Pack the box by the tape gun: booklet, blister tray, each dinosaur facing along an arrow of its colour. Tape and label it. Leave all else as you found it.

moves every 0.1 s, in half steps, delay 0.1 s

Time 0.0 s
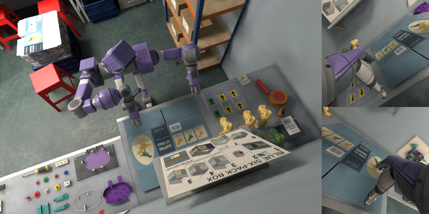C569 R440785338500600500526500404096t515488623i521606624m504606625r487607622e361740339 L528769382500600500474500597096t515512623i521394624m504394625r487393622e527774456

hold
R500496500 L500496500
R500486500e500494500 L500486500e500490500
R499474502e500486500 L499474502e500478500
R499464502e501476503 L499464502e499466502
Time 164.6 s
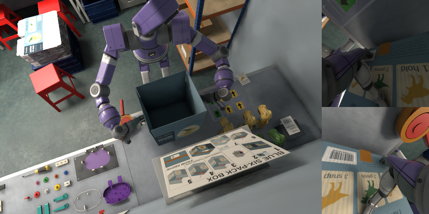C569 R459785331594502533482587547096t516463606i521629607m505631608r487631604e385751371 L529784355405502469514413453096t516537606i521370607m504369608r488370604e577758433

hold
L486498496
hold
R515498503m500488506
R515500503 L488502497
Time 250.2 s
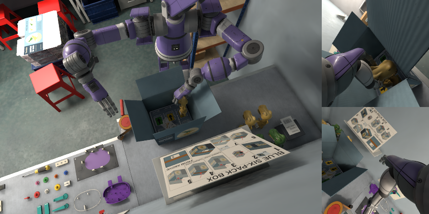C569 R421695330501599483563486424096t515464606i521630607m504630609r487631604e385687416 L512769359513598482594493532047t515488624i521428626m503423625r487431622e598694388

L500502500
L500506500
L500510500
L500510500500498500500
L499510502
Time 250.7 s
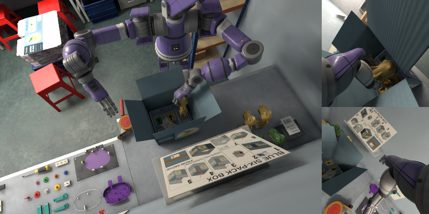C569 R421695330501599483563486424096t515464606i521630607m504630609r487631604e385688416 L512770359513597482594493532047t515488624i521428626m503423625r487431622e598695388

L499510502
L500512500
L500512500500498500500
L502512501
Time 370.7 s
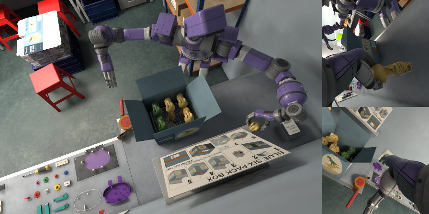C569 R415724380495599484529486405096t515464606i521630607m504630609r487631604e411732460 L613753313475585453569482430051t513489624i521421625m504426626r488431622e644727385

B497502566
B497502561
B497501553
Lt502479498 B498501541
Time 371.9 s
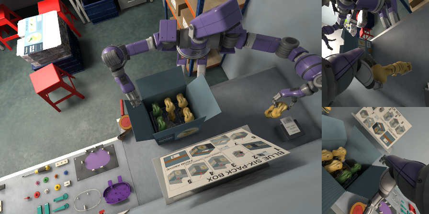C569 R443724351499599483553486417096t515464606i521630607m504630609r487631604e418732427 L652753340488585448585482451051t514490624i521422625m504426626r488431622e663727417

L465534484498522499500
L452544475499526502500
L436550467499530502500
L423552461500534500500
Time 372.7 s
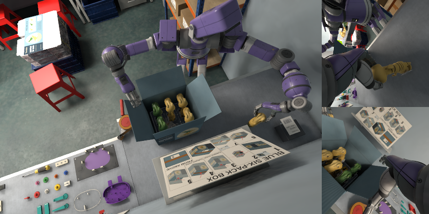C569 R443724351499599483553486417096t515464606i521630607m504630609r487631604e418733427 L626770327469585457560482422051t514490624i521422625m504426626r488431622e653730398

L450504474500516500500
L466502482500510500500
L484498492
L495498497500502500500
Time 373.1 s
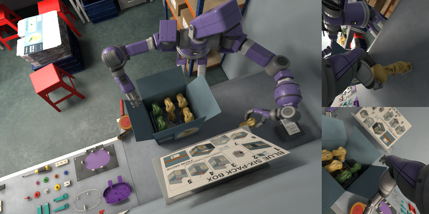C569 R443724351499599483553486417096t515464606i521630607m504630609r487631604e418733427 L614771321463585461549482415051t514490624i521422625m504426626r488431622e645730389

hold
hold
L502508501
L502518501
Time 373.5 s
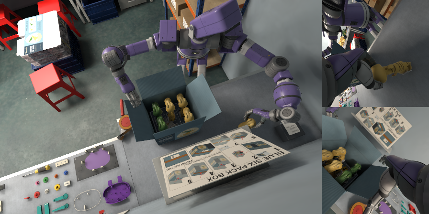C569 R443724351499599483553486417096t515464606i521630607m504630609r487631604e418733427 L614771321463585462548482414051t514490624i521422625m504426626r488431622e644730388

L500528500
L500532500500498500500t502478497
L500528500
L500520500
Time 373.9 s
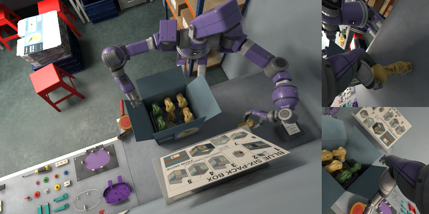C569 R443724351499599483553486417096t515464606i521630607m504630609r487631604e418733427 L614777321463585461549482415051t514490624i521422625m504426626r488431622e645732388

L500514500
L500512500
hold
L500502500
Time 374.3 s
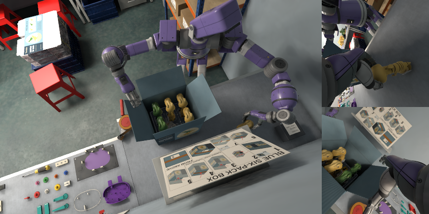C569 R443724351499599483553486417096t515464606i521630607m504630609r487631604e418733427 L614780321463585461549482415051t514490624i521422625m504426626r488431622e645734389

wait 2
Lt501489499i500506499m500504499
Lt501500500i500500501m500501500
Lt500501500i500499500m500499500r500499500
Lt500501500i500498500m500498500r500498500
L501502498t500501500i500498500m500497500r500497500
Lt500502500i500497500m500497500r500496500
Lt500507500i500492500m500488500r500488500
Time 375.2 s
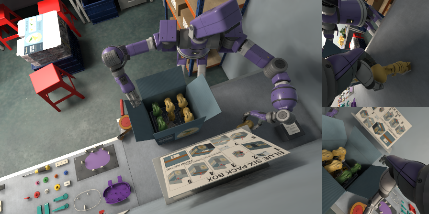C569 R443724351499599483553486417096t515464606i521630607m504630609r487631604e418733427 L614781321463585461549482415056t514493624i521419626m504424626r488428622e645734388

Lt501510500i500487500m500483500r500478500
Lt501506500i500490500
Lt501502500
Lt500499500
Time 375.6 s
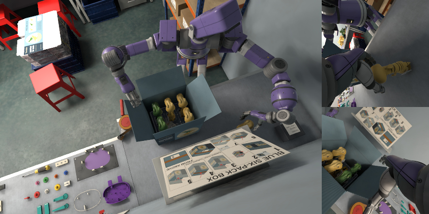C569 R443724351499599483553486417096t515464606i521630607m504630609r487631604e418733427 L614781321463585461549482415079t515501624i521407626m503407626r488407622e645734388

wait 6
L501498503
L504492505
L507482507
L513470513
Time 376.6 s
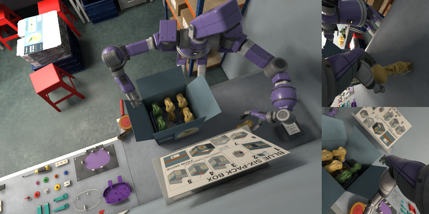C569 R443724351499599483553486417096t515464606i521630607m504630609r487631604e418733427 L614780321463585461549482415079t515500624i521407626m503406626r488406622e645734389

L518460519e517476518
L522450522502498501500
L523440523502494501500
L527434521501482503500
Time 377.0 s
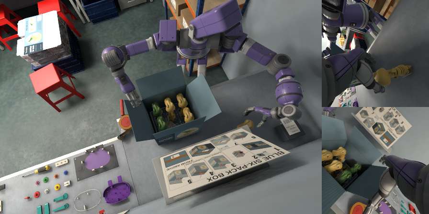C569 R443724351499599483553486417096t515464606i521630607m504630609r487631604e418733427 L618771325463585461550483415079t515500624i521407626m503406626r488406622e648730392

L528424516503468507500
L531414511504456508500
L532408509504446508500
L533400508505438511500e523470544
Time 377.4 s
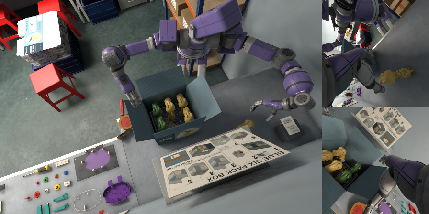C569 R443724351499599483553486417096t515464606i521630607m504630609r487631604e418733427 L624755328470584455568486428079t515500624i521407626m503406626r488406622e654726400

L534400506505436511500
L533400505505434511500
L533400505505434511500
L531404504505438511500
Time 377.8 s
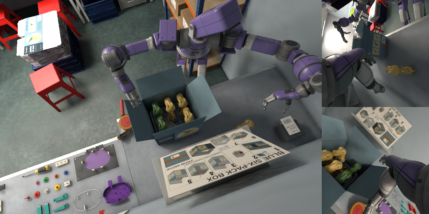C569 R443724351499599483553486417096t515464606i521630607m504630609r487631604e418732427 L633733330488584448594494468079t515500624i521407626m503406626r488406622e658720408

L528416502506446509500
L523428501504456508500
L516452501501468506500
L509474501501482503500
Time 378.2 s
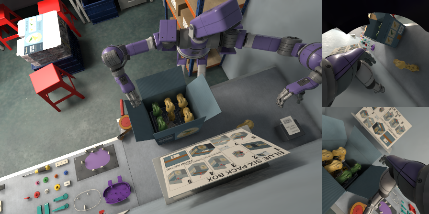C569 R443724351499599483553486417096t515464606i521630607m504630609r487631604e418732427 L639714330503586449600501508079t515500624i521407626m503406626r488406622e658715411

L504488501
hold
L500502500
hold
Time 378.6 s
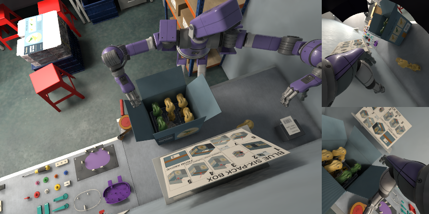C569 R443724351499599483553486417096t515464606i521630607m504630609r487631604e418732427 L641710330506586450599503516079t515500624i521407626m503406626r488406622e658714411

R500494500 L500496500
R501482503e503492492 L499482502498500499500e497494493
R501466503e505482489 L501464503e494488487
R499452502497500501500e509470487 L501452503e491478482
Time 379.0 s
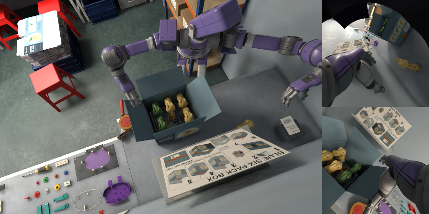C569 R443722351499599483553486417096t515464606i521630607m504630609r487631604e418732426 L641709331506586449599502516079t515500624i521407626m503406626r488406622e658713410

R499442502e509462487 L501444503499498502500e487468479
R499454502e507464493 L499454502e491470489
R502460501500500500500e507466497 L501460503498500499500e491468492
R502458501e506462502 L501456503e490464493
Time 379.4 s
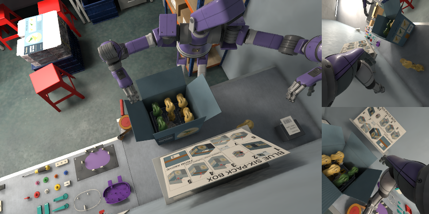C569 R443711352499598482553485417096t515464606i521630607m504630609r487631604e420724423 L641698331506586449598503517079t515500624i521407626m503406626r488406622e655707407

R500460500e507460504 L499460502e491462496
R499460502e507458507 L499460502e488458499
R499456502e508456506 L500458500e485456497
R501460498e509458504 L499460497e482456495
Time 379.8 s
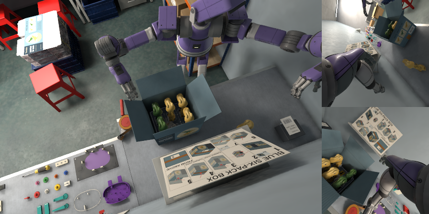C569 R443701352499598482553485417096t515464606i521630607m504630609r487631604e421715424 L641688332506585448599503517079t515500624i521407626m503406626r488406622e653699406

R501472496e511466505 L501472496e479464496
R502486494e512472511 L500486493503500499500e481470499
R500500493503500499500e509486504 L499502490504500501500e482484495
R499510494 Le488502492
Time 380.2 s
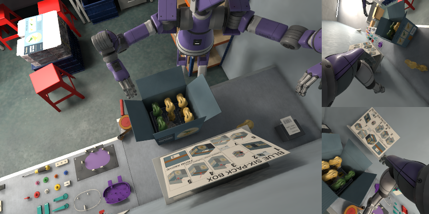C569 R443694352499598482553485417096t515464606i521630607m504630609r487631604e424707425 L641681331506585448599503516079t515500624i521407626m503406626r488406622e649690405

L499508497
L501492503
hold
hold
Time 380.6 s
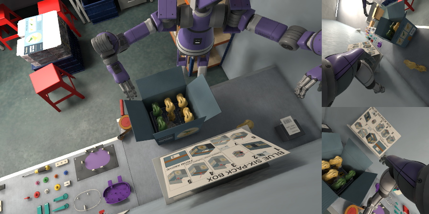C569 R443696351500599484553486417096t515464606i521630607m504630609r487631604e424707425 L641683330506586450599503516079t515500624i521407626m503406626r488406622e647691404

B501497500
B503492500
B505485501
B508478501
